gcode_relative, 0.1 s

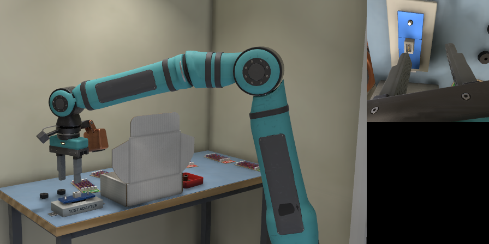R 728 -12 91, 0 0 -100, 96 -29 0, 48. Camera 77 1273 498, 23 -96 -17, -97 -24 2

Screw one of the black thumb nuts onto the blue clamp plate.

G91 G1 X16.9 Y-7.1 Z-6.7 A0.1 B0.0 C11.4 S34.1
